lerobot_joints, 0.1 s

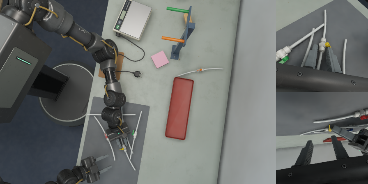R joints 24 40 -35 108 -44 -27 55, 554 -180 72, 56 56 -61, -73 69 -3, 45. L joints 35 9 -57 83 -24 -42 -125, 583 -79 18, 53 -55 -64, -64 -76 12, 22. Torso joints 797. Base. Camera 576 93 1175, -4 10 -99, 89 46 1
{"right_j1.pos": 24.4, "right_j2.pos": 40.4, "right_j3.pos": -34.9, "right_j4.pos": 107.6, "right_j5.pos": -44.0, "right_j6.pos": -26.5, "right_j7.pos": 54.7, "right_grip.pos": 41, "left_j1.pos": 35.2, "left_j2.pos": 8.6, "left_j3.pos": -57.4, "left_j4.pos": 83.1, "left_j5.pos": -24.1, "left_j6.pos": -41.6, "left_j7.pos": -125.3, "left_grip.pos": 20, "t1.pos": 797.4, "forward.pos": 0.0, "left.pos": 0.0, "turn_left.pos": 0.0}

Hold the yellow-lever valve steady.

{"right_j1.pos": 24.4, "right_j2.pos": 40.4, "right_j3.pos": -34.9, "right_j4.pos": 107.6, "right_j5.pos": -44.0, "right_j6.pos": -26.5, "right_j7.pos": 54.7, "right_grip.pos": 41, "left_j1.pos": 35.2, "left_j2.pos": 8.7, "left_j3.pos": -57.4, "left_j4.pos": 83.2, "left_j5.pos": -24.1, "left_j6.pos": -41.5, "left_j7.pos": -125.3, "left_grip.pos": 0, "t1.pos": 797.4, "forward.pos": 0.3, "left.pos": 0.0, "turn_left.pos": 0.0}
